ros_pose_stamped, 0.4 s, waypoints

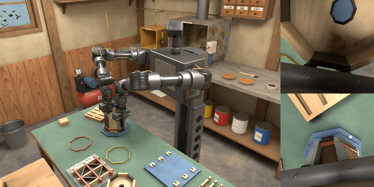R 481 -187 61, 2 0 -100, -99 -16 -2, 33. L 455 -33 60, 2 -1 -100, -99 -16 -2, 32. Base. Camera 973 1084 920, -46 -77 -45, -85 53 -3
right_pose: {position: {x: 0.4812, y: -0.1866, z: 0.0611}, orientation: {x: -0.761, y: 0.648, z: -0.008, w: 0.004}}
right_gripper: {position: 0.0326}
left_pose: {position: {x: 0.4552, y: -0.0326, z: 0.0602}, orientation: {x: -0.763, y: 0.647, z: -0.008, w: 0.003}}
left_gripper: {position: 0.0323}
base: {forward: 0.0000, left: 0.0000, turn_left: 0.000}

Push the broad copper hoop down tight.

right_pose: {position: {x: 0.4819, y: -0.1893, z: 0.1201}, orientation: {x: -0.761, y: 0.649, z: -0.009, w: 0.004}}
right_gripper: {position: 0.0327}
left_pose: {position: {x: 0.4564, y: -0.0257, z: 0.1246}, orientation: {x: -0.763, y: 0.646, z: -0.007, w: 0.004}}
left_gripper: {position: 0.0325}
